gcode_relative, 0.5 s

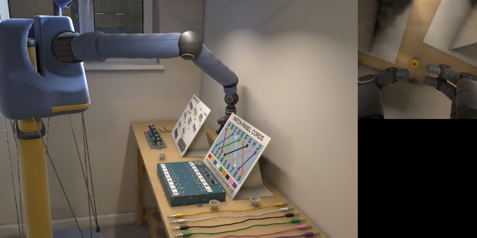R 849 -467 922, -1 0 -100, -5 100 0, 33, tips 0 -29 158, 15 27 160, -15 27 160. Base. Camera -225 -1920 1566, 45 85 -27, 89 -46 2

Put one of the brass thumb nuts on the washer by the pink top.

G91 G1 X-0.9 Y-8.0 Z-28.4 A0.0 B0.0 C0.0 S33.2
